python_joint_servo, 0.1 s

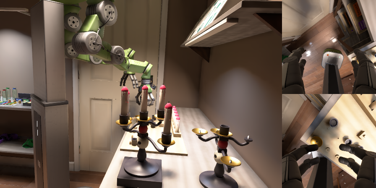R joints -12 -31 93 21 30 -101 135, 452 -124 916, -1 -2 -100, -4 -100 2, 48, tips 19 -32 132, 18 32 131, -18 32 131, -18 -32 131. L joints -2 -3 68 39 132 132 -126, 546 181 1011, 0 0 -100, 17 -99 0, 126, tips 18 74 147, 18 -74 147, -18 -74 147, -18 74 147. Torso joints 841. Base. Camera -405 -1074 1217, 64 75 -17, 76 -65 4
right.servo_j([-0.205, -0.534, 1.628, 0.364, 0.532, -1.765, 2.365])
right.gripper.move(0.048)
right.move_thumb(0.019, -0.032, 0.132)
right.move_index(0.018, 0.032, 0.131)
right.move_middle(-0.018, 0.032, 0.131)
right.move_ring(-0.018, -0.032, 0.131)
left.servo_j([-0.037, -0.045, 1.182, 0.688, 2.297, 2.302, -2.203])
left.gripper.move(0.126)
left.move_thumb(0.018, 0.074, 0.147)
left.move_index(0.018, -0.074, 0.147)
left.move_middle(-0.018, -0.074, 0.147)
left.move_ring(-0.018, 0.074, 0.147)
torso.move(0.841)
base.move(0.000, 0.000, 0.000)

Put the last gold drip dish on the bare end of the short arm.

right.servo_j([-0.309, -0.441, 1.519, 0.325, 0.504, -1.680, 2.410])
left.servo_j([-0.037, -0.046, 1.183, 0.689, 2.298, 2.302, -2.204])
